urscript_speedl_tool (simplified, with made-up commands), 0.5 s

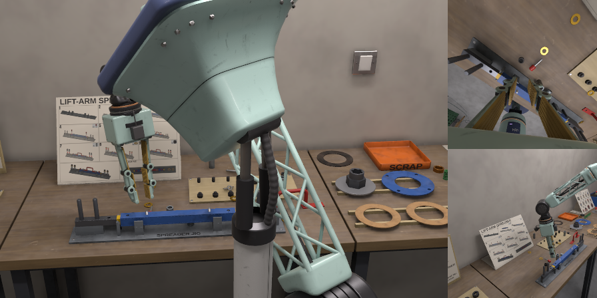R -244 769 1346, 13 97 -18, 81 0 59, 34. Base. Camera 869, 0 42 91, 100 0 0

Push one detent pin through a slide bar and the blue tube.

speedl(in_tool([0.032, 0.042, 0.058, 0.00, 0.60, 1.02]), a=5)
rq_move(206)
set_base([0.000, 0.000, 0.000])
